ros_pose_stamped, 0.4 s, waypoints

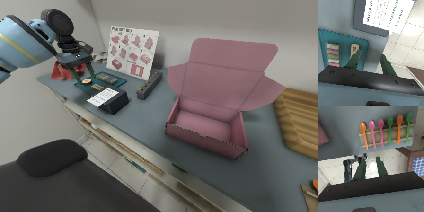R 365 -336 184, 1 0 -100, -1 -100 0, 29. L 458 548 125, 0 -1 -100, -100 5 0, 56. Base. Head 27 43. Camera 215 38 374, 65 34 -69, 46 -89 0
right_pose: {position: {x: 0.3654, y: -0.3356, z: 0.1843}, orientation: {x: 1.000, y: -0.003, z: 0.007, w: 0.000}}
right_gripper: {position: 0.0292}
left_pose: {position: {x: 0.4583, y: 0.5478, z: 0.1248}, orientation: {x: 0.691, y: -0.723, z: 0.002, w: 0.003}}
left_gripper: {position: 0.0562}
base: {forward: 0.0000, left: 0.0000, turn_left: 0.000}
head: {pan: 0.479, tilt: 0.755}

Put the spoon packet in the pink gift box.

right_pose: {position: {x: 0.3658, y: -0.3356, z: 0.1841}, orientation: {x: 1.000, y: -0.003, z: 0.006, w: 0.000}}
left_pose: {position: {x: 0.4582, y: 0.5612, z: 0.1228}, orientation: {x: 0.675, y: -0.738, z: -0.002, w: 0.002}}
base: {forward: 0.0001, left: -0.0003, turn_left: 0.000}
